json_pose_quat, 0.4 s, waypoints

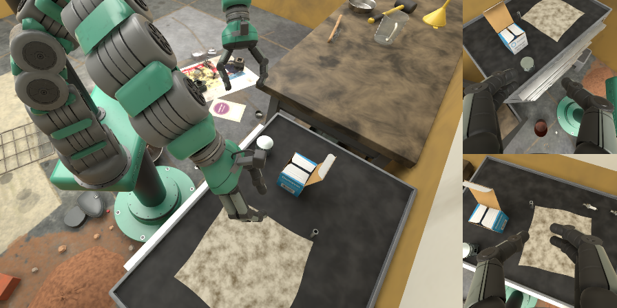R 529 -449 178, 58 -19 -79, -25 -97 5, 33, tips 0 -26 145, 12 24 146, -12 24 146. L 507 -112 176, 15 -67 -73, -99 -14 -7, 70, tips 0 44 146, 12 -43 147, -12 -43 147. Camera 469 -632 606, 1 56 -83, 100 1 3
{"right": {"position": [0.529, -0.449, 0.178], "rotation": [0.063, 0.939, -0.113, 0.318], "gripper": 0.033, "thumb": [0.000, -0.026, 0.145], "index": [0.012, 0.024, 0.146], "middle": [-0.012, 0.024, 0.146]}, "left": {"position": [0.507, -0.112, 0.176], "rotation": [0.218, 0.695, -0.617, 0.299], "gripper": 0.070, "thumb": [0.000, 0.044, 0.146], "index": [0.012, -0.043, 0.147], "middle": [-0.012, -0.043, 0.147]}}

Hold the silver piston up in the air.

{"right": {"position": [0.655, -0.471, 0.115], "rotation": [0.046, 0.952, -0.179, 0.244], "gripper": 0.034, "thumb": [0.000, -0.026, 0.146], "index": [0.012, 0.025, 0.147], "middle": [-0.012, 0.025, 0.147]}, "left": {"position": [0.567, -0.184, 0.110], "rotation": [0.139, 0.638, -0.726, 0.218], "thumb": [0.000, 0.044, 0.145], "index": [0.012, -0.043, 0.146], "middle": [-0.012, -0.043, 0.146]}}
